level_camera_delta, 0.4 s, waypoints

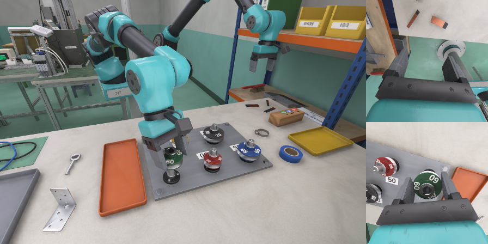R -26 289 315, 24 94 -24, -72 1 -69, 59. L 369 210 827, 1 100 -1, -97 0 -24, 78. Camera 380, 0 52 85, 100 0 0

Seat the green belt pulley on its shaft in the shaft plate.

R500511500500500500491 L500500500
